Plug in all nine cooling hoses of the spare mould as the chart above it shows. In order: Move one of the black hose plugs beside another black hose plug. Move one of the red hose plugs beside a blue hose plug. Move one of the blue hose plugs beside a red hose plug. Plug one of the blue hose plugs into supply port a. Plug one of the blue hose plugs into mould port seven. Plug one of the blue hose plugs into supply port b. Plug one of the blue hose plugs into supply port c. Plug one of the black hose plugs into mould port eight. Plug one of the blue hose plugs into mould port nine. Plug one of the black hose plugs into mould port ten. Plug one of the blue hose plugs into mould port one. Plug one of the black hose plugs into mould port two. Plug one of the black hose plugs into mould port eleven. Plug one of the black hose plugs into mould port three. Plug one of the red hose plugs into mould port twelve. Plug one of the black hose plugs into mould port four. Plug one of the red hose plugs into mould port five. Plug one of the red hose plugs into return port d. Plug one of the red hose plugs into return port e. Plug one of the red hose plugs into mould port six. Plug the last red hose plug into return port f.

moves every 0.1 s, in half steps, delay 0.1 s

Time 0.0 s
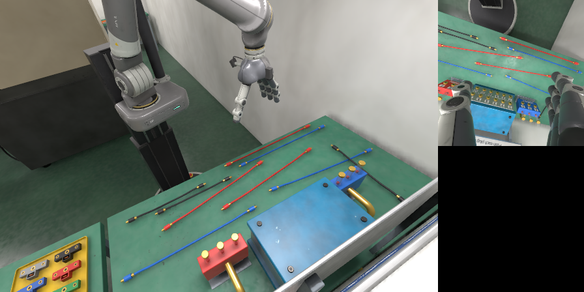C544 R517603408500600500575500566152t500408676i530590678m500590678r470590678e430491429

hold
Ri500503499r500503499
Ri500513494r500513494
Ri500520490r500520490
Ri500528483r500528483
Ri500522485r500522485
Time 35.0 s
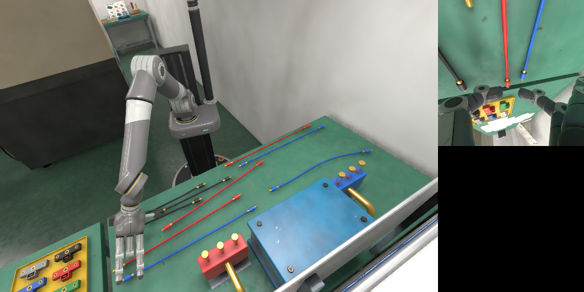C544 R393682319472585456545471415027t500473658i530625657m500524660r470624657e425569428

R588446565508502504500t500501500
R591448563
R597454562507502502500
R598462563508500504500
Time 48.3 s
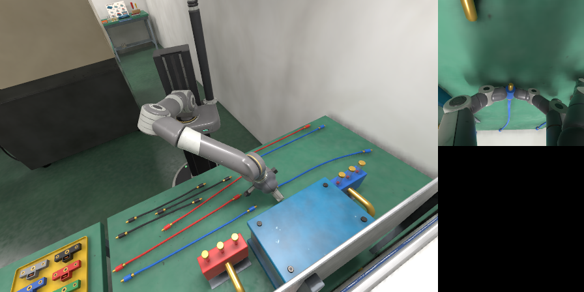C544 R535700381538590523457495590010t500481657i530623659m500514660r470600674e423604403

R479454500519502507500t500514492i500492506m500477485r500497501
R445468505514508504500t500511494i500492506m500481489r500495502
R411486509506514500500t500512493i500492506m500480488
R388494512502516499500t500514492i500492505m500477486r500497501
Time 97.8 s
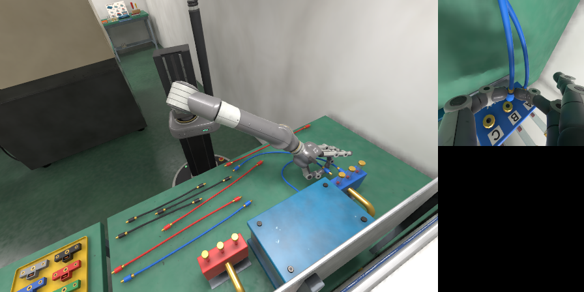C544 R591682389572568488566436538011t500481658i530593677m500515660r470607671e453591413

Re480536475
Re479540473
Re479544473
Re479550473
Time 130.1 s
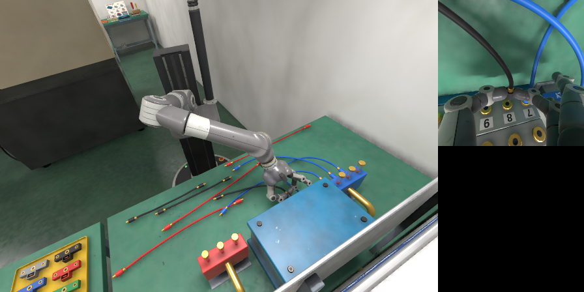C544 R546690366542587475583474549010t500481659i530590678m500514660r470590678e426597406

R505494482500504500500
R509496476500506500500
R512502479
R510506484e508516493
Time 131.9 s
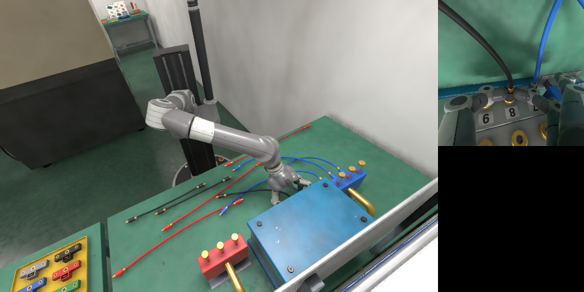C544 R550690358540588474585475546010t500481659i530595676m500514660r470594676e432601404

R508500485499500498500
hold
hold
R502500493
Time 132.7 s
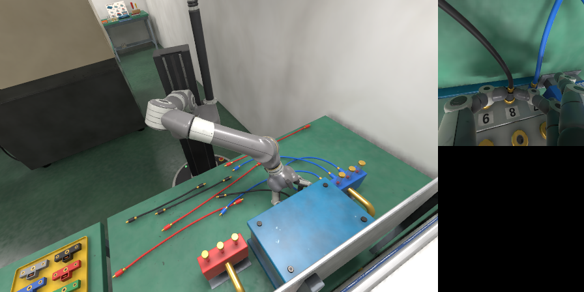C544 R550690358541587474585474546010t500481659i530595676m500514660r470594676e431601405

Rt500496500m500503500
R500500500t500496500m500503500
Rt500496500m500503500
Rt500499500
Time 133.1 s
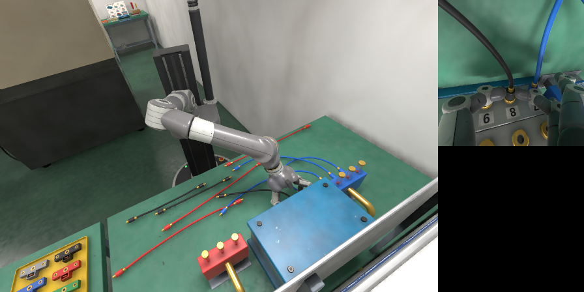C544 R550690358541587474585474546016t500478659i530595676m500517660r470594676e431601405

R498496501t500498500i500512494m500504500r500513494
R491478505t500498500i500519490m500504500r500520489
R481460512i500519489r500519488
R476448516i500513491r500515490e471472513
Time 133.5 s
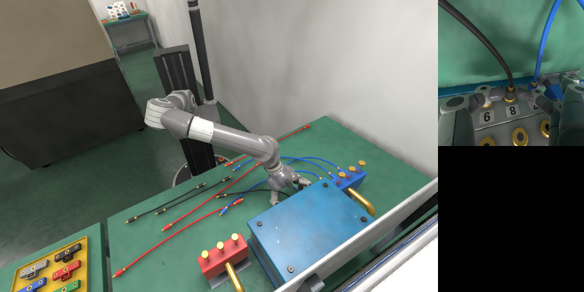C544 R549688359541587474585474546023t500475658i530605672m500522660r470605671e430599405

R474446517t500499500r500512491
R467452515501504502500i500505496r500508493
R454458514499510504500i500505496r500504496
R435480508498522507500i500505496r500503497
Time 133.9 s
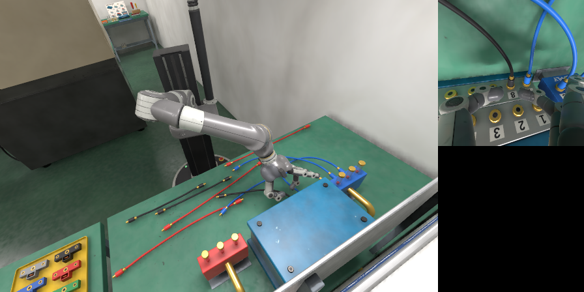C544 R543676362540587473585474545026t500474658i530616664m500523661r470622660e423592409

R418506501496534508500i500505496r500503497e475454535
R404522495495542510500i500505496r500503497e482456537
R397530493496546514500r500503497e495456537
R395532493499548515500r500503497e503462530
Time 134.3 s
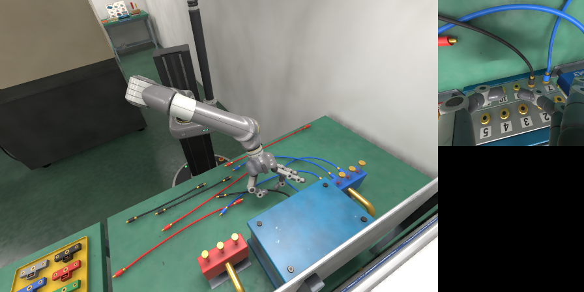C544 R525676362528588462595480524026t500474658i530622659m500523661r470620661e417581418

R395534493499550515500r500503497e508470525
R393534492499550515500r500503497e510478518
R394532491500548515500r500503497e510486512
R405530492502544514500e510494505
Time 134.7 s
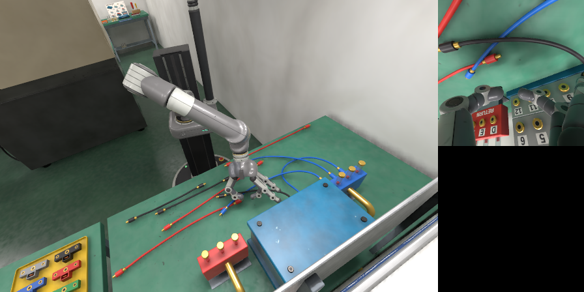C544 R500683361503589455599490487026t500474658i530625657m500523661r470617663e417574423

R418526494502538512500e510500499
R442518495501528510500e507502496
R463512497502518508500
R480508498
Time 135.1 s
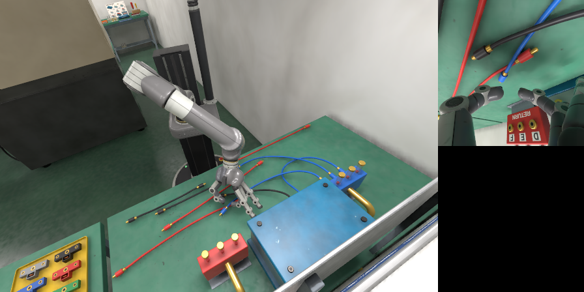C544 R482689359483589457591498460026t500474658i530625657m500523661r470616665e418574424

R491504499501504502500
R494500500
hold
R500500500
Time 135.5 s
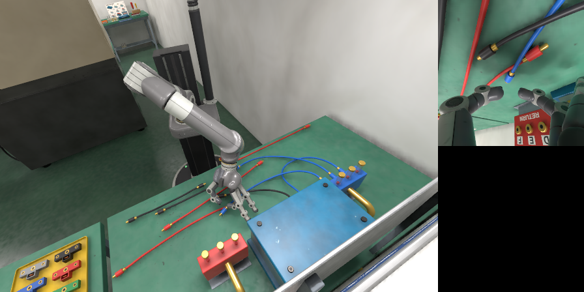C544 R479690359480589459589500455026t500474658i530625657m500523661r470616665e419574423

hold
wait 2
R501520496
R503538489
R503542491
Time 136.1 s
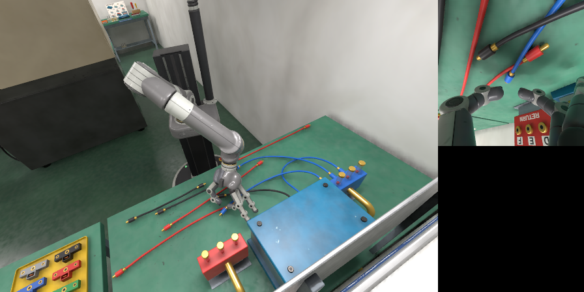C544 R479692358480589459589500455026t500474658i530625657m500523661r470616665e419575422

R503534497
R513520496
R524508488
R527502487
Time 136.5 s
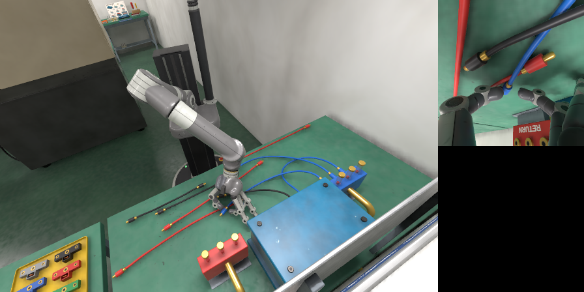C544 R480699357480589459589500455026t500474658i530625657m500523661r470616665e422580418

R526500490e513516488
R516500491
R507500496
hold
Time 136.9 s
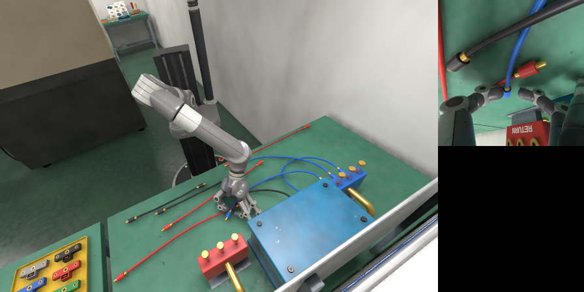C544 R485700354480589459589500455026t500474658i530625657m500523661r470616665e425582416

hold
hold
R491502499500498500500
R482506497500496500500
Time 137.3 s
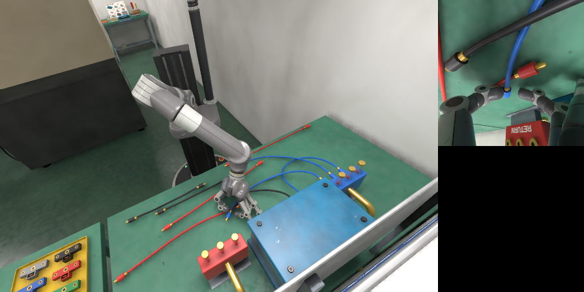C544 R486699354480589459589500455026t500474658i530625657m500523661r470616665e425582416

R480508498
R485510499
R491510499i500498502
R493508498501500502500
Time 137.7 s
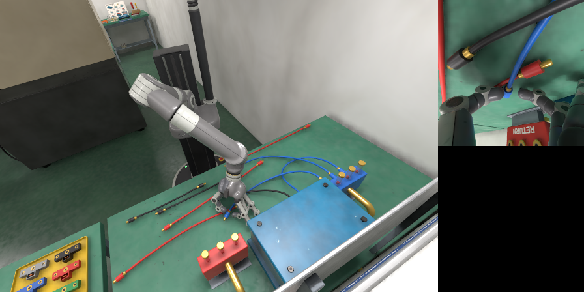C544 R483700354481589459590499457025t500475657i530627655m500523661r470616665e422582416

Rt500503501m500494499r500509492
Ri500497503
hold
Rt500502501m500495500
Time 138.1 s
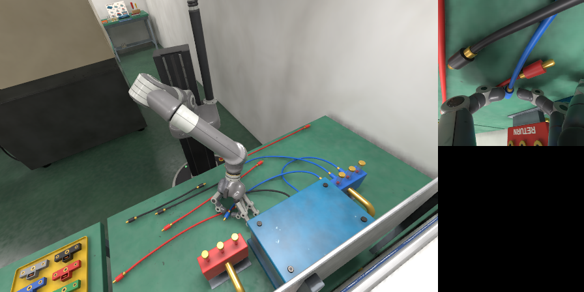C544 R482701354481589459590500457019t500478656i530628654m500519660r470619662e422582416

Rt500502501m500495500
Rt500502501
Rt500501500m500496498r500504496
R499508498t500509496i500494506m500485491r500501499
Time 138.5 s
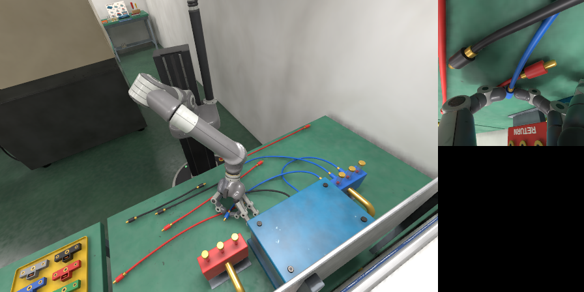C544 R482700354481589459590500457013t500479657i530628654m500515660r470620661e422582416

Rt500515492i500490508m500475483r500498502
Rt500517491m500473482r500495504
Rt500518490i500493507m500473482r500494505
R497508499501500502500i500493506m500473482r500493505
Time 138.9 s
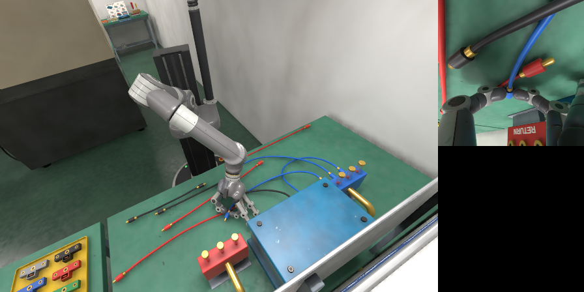C544 R482700353481589459590499457011t500479657i530625656m500513659r470617664e422582416

Rt500519489i500493506r500494504
Rm500472481
hold
R500498500t500520489i500493506r500502498
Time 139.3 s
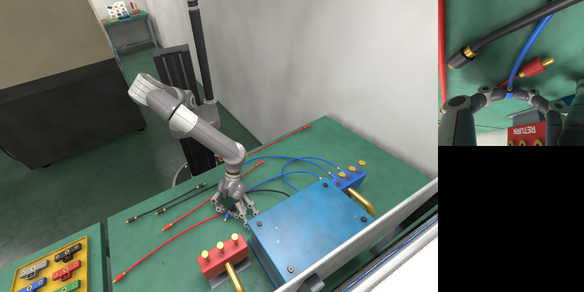C544 R482700353482589459590499457010t500479658i530625657m500513659r470606672e422582416

R502474499501498502500
R511452503498492501500i500492506m500471480
R528436508495484497500t500519489i500492506m500472482r500505497e490468528
R548434514494474494500t500515491i500492506m500477486r500504498e484470528
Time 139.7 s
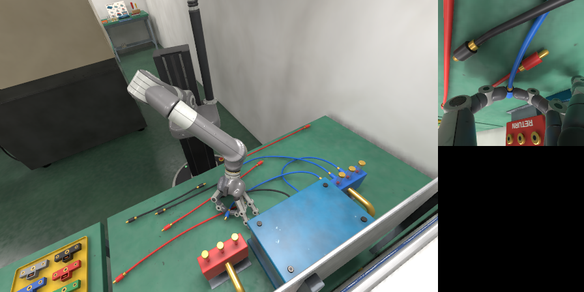C544 R483696353482589458591499459010t500480659i530619662m500513660r470602674e421578419

R566440517494464489500t500514492i500492505m500479487
R577452518493458485500t500512493i500492505m500482489r500502499
R580470521493456483500t500514492i500492505m500479487
R582486520495456483500t500516490i500492505m500477484r500501499e472514492
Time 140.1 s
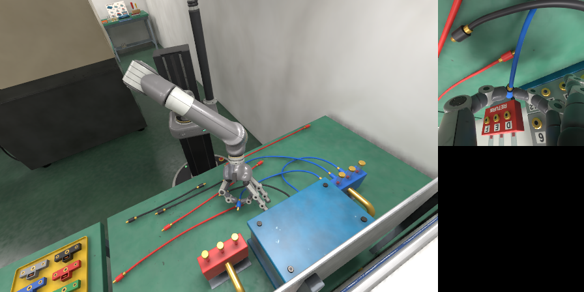C544 R498682357502587451598490485010t500480659i530608669m500513661r470606672e417573425

R582498520498454482500t500517489i500492505m500474482r500501499
R583510518500454479500t500519488i500493504m500472480
R584524520500456479500t500520487m500470478
R580532514500458481500i500498501r500505497
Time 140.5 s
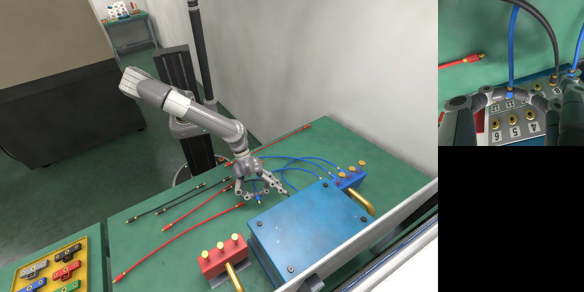C544 R517681362529584454595477519010t500480659i530599675m500513661r470603674e412578421

R572534502501464485500e492572448
R555530489503474489500
R536522476502486493500
R522512476
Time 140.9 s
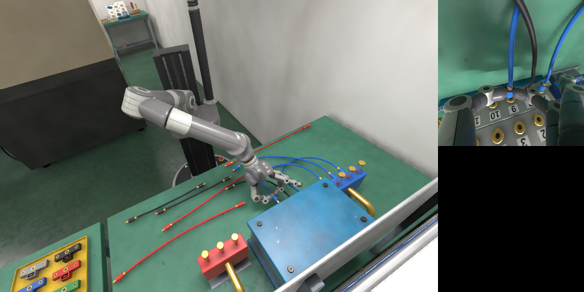C544 R533687363549580466584467543010t500480659i530597676m500513661r470607671e412591411

R508506487
Rt500519488i500499500m500472480
R500500500499500498500t500515491i500498501m500477485r500498501
Rt500512493i500496502m500482489r500497502
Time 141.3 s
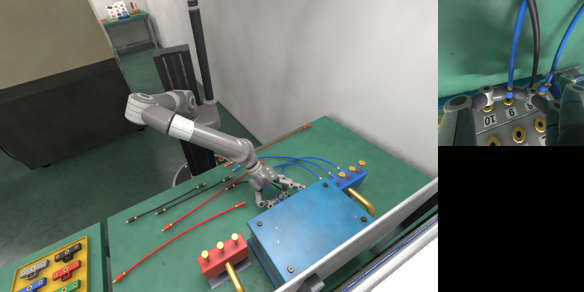C544 R536689359550580467583466545010t500480659i530597676m500513661r470608671e414595409

Rt500510494m500485491r500499501
Ri500499500
R502498493503500501500i500501499r500501499
R505494482508500504500
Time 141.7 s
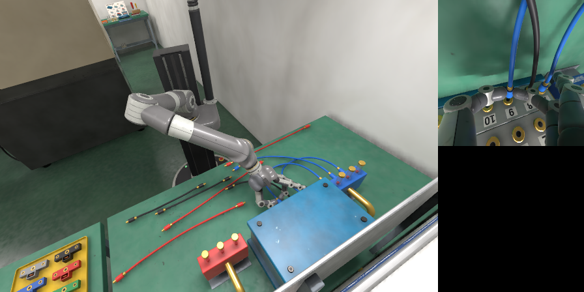C544 R536689359551579467583466545010t500480659i530593678m500513661r470605672e413595409

R508496479508496504500
R509502482505492503500
R505504484503490501500
R502500487500488500500t500511494m500483490r500506496
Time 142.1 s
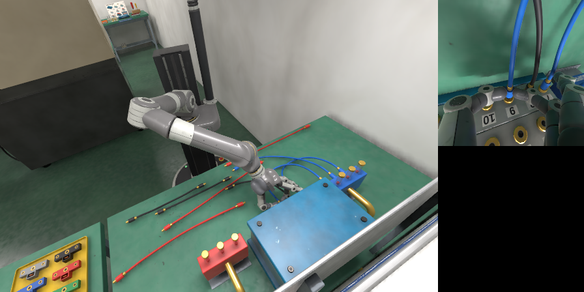C544 R537689356550582472582466546010t500480659i530594677m500513661r470602674e415599406

R501498491499492498500
R502498493499496498500t500513493m500481488
Rt500515491m500478486
Rt500517489m500475483
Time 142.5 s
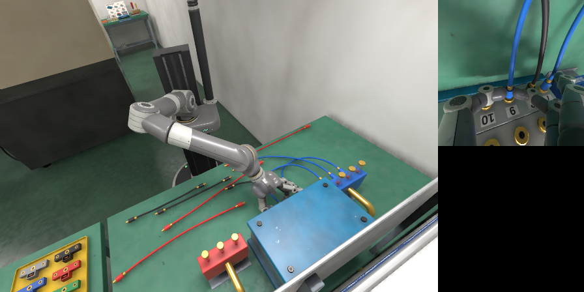C544 R537689354552582476579465551010t500480659i530594677m500513661r470603673e414603405

Rt500518488m500473481
R503498495500498500500t500520487m500471478
R505498494501494502500
R506498492503492503500
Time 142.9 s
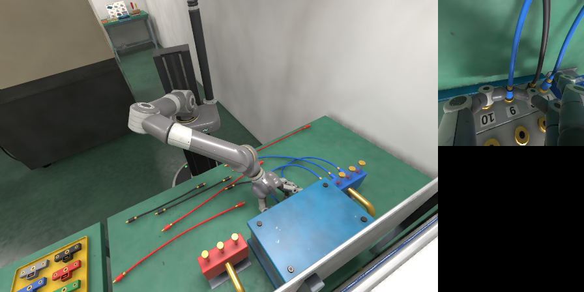C544 R538689354552582476579465551010t500480659i530594677m500513661r470603673e414603405

R510498491505492503500
R510498491503494501500
hold
hold
